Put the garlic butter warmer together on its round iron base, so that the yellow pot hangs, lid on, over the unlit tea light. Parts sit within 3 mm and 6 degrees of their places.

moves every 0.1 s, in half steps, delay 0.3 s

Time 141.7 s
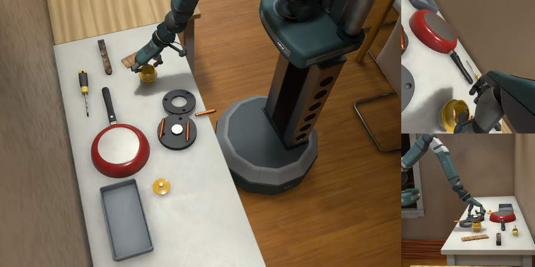C560 R457802488494599513409500459026t516518608i516575608m507544574e523671506

R519506448476516500500t501505500i500497500
R519506448476516500500t500496499i501496498
R517506447474516498500t500498500i500497500
R517506447474516498500t500501500i500498500
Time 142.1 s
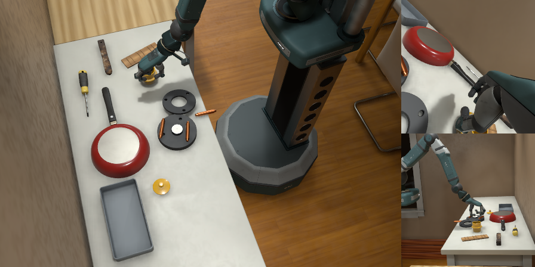C560 R460803477495600497404494472013t517528607i517568608m507544574e524672501

R517506449474516498500
R517506447474516496500t500502499i500497499
R517506447474514496500t500505498i501494498m500500498
R517508449476514496500t500501500i500501500m499500501
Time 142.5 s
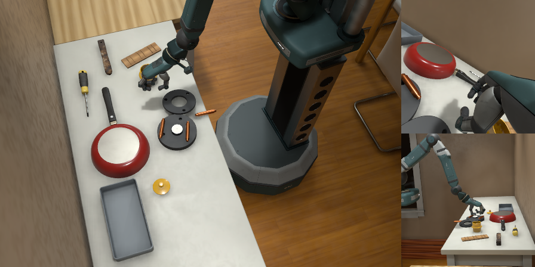C560 R464805465495598479401492485012t517527607i518565608m507544574e523673496

R519508450474514494500i499502501
R517508449474514494500i499503501
R517512449474512494500
R516518453476512494500
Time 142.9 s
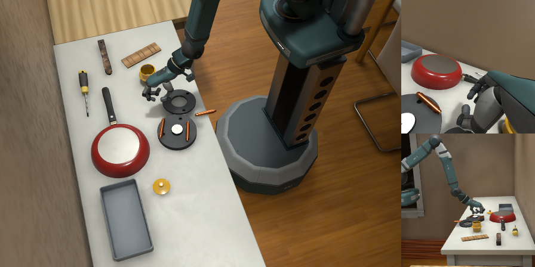C560 R467806454495593462400494498007t517531606i518562607m506543573e523676491

R512524463480510494500
R508522477488506497500
R505514490
hold
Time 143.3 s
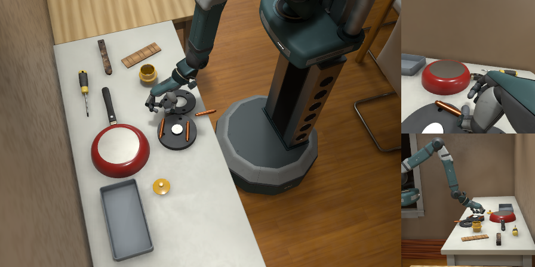C560 R471809444495585447400499508009t517530606i518564608m506544574e523680485

hold
hold
R500514500
R500528500
R500534500
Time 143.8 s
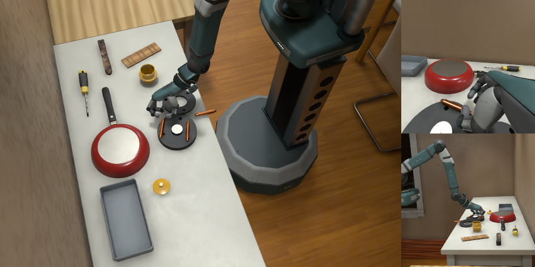C560 R471811441495583444400500510009t517530606i518564608m506544574e522684482

R500530500
R500522500
R500516500
R500510500
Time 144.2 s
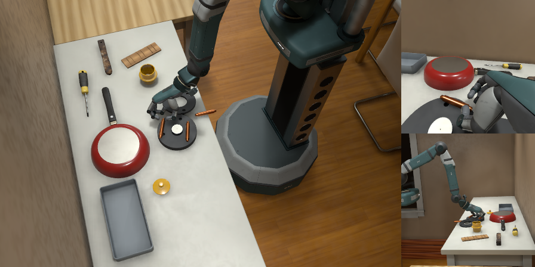C560 R471816441495583444400500509009t517530606i518564608m506544574e520688481

hold
hold
Rt500505500i500495500
hold
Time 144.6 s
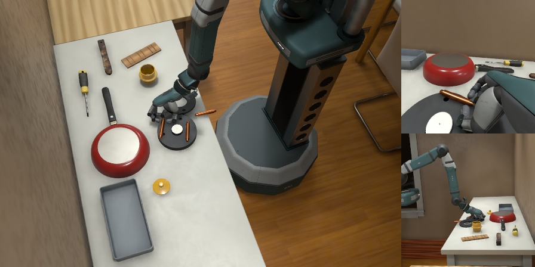C560 R471820441495583444400500509009t517530606i518564608m506544574e518691480

Ri501495500
Ri501495500
Rt500500499i500497499
Rt501506496i502492495m500500497
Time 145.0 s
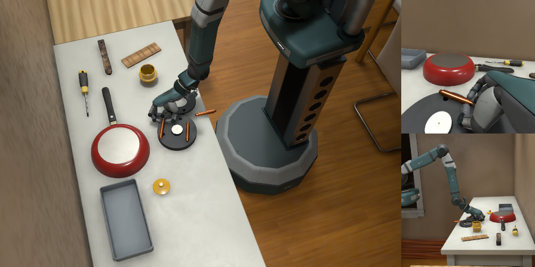C560 R471820441495583444400500509004t518533606i518561608m506543574e518691480

Rt502512492i503487491
Rt502514492i503487491m501500497
R500494500t501514493i501487493m501500497
R500476500t501509496i501490496m500500497
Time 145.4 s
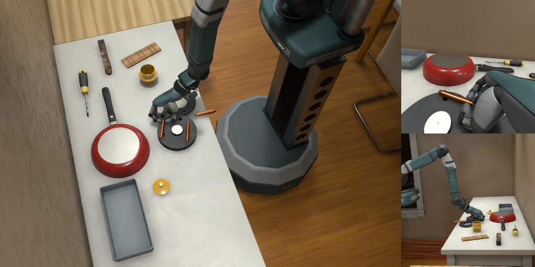C560 R471820441495583444400500509002t518534606i519558607m506543573e518691480

R500454500500498502500t501507497i500492497m500500497
R500438498505492507500m500500497
R501434494513484511500m500500497
R501452490519478516500t502509495i502491495m500500497
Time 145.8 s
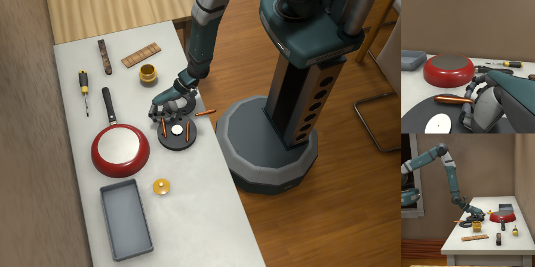C560 R471816441495583444400500509001t517535606i522558608m506544569e519690480

R501474488522474518500t502511494i502489493m500500497
R499484488522472520500t503513493i503487492
R499486488522472520500t502515492i503486491m500501498
R501486488522472520500t503517491i504484490
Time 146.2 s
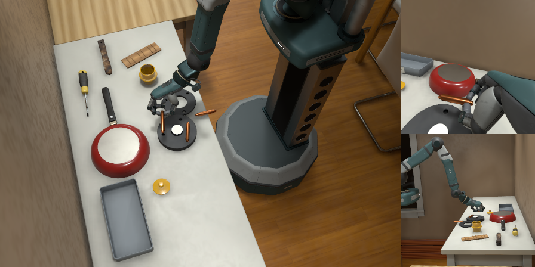C560 R471805440493588452401490496001t518535606i518558608m506544566e525680483

R501486488522472522500t503517490i504483489m500501499
R501486488522472522500t503519489i504482488
R503488488522474520500
R503488488522474520500
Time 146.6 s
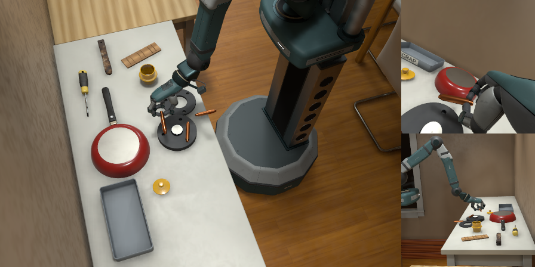C560 R471803439488593466406478474002t518535606i518558608m506544563e527678483

R501486488524474522500
R501486488524472524500
R503488488522474524500
R503488490522474522500
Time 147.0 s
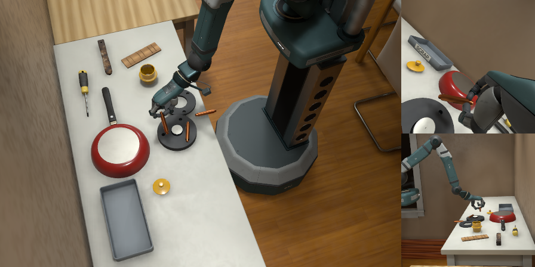C560 R471800437478595479418470452002t517535606i518558608m506545563e529676482

R503488490524476522500
R503488490524476522500
R503490488522476524500
R503490488522476524500
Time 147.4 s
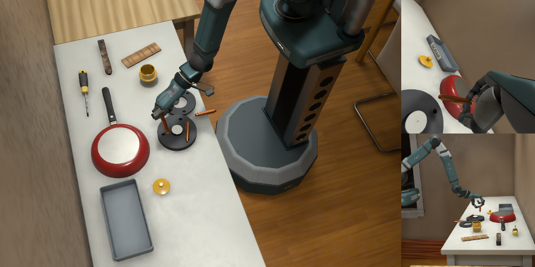C560 R471797435465593490434468432002t517535606i518558608m506545563e530675481

R503490490524476524500
R503488490524476524500
R503488490524476526500
R503490490524476526500
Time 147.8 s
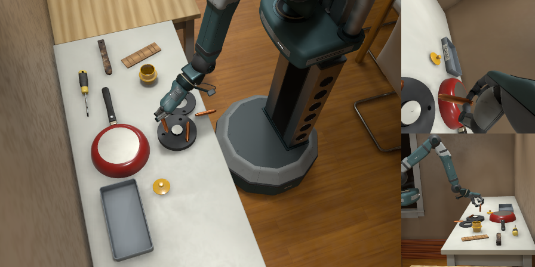C560 R471795433450587498454471416002t517535606i518558608m506545563e532674480

R503490492524478524500
R503490492522478524500
R503494492522478526500
R503514492522480524500
